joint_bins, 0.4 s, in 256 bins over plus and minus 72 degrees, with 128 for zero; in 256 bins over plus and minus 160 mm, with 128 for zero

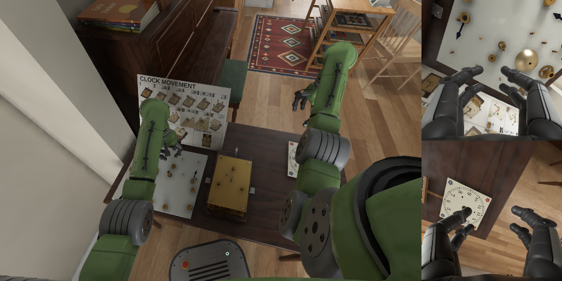R joints 35 22 62 27 58 -145 23, 520 -501 204, 0 0 -100, 100 0 0, 69, tips 18 -43 146, 18 43 147, -18 43 147, -18 -43 147. L joints -16 -4 66 44 50 -134 -19, 524 68 102, 1 0 -100, -8 100 0, 30, tips 19 23 147, 18 -23 146, -18 -23 146, -18 23 147. Torso joints 710. Base. Camera 104 -17 765, 55 -12 -82, -21 -98 0

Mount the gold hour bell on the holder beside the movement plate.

128 128 128 128 128 128 128 141 128 128 128 128 128 128 128 128 128 128 128 128 128 128 126 129 126 130 126 62 128 128 128 128 128 128 128 128 128 128 128 128 128 128 128 128
